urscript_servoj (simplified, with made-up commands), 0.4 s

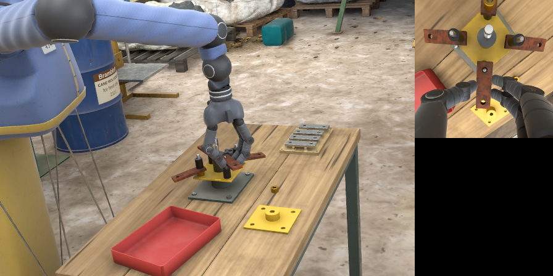R joints 108 46 -119 110 -71 5 122, 725 -301 129, 2 0 -100, 87 50 1, 24, tips 0 -24 176, 15 23 177, -15 23 177. Torso joints 731. Base. Camera 976 -1809 816, -18 91 -37, 98 15 -12
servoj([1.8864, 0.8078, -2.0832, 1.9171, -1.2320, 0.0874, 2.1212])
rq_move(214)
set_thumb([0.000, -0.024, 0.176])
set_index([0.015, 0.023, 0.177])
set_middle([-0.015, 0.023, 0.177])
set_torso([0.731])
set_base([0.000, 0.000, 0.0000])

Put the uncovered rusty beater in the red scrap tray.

servoj([1.9772, 0.8532, -2.0807, 1.9521, -1.2918, 0.1599, 2.0435])
rq_move(239)
set_thumb([0.000, -0.004, 0.168])
set_index([0.015, 0.009, 0.173])
set_middle([-0.015, 0.007, 0.172])
set_base([0.000, 0.000, 0.0006])
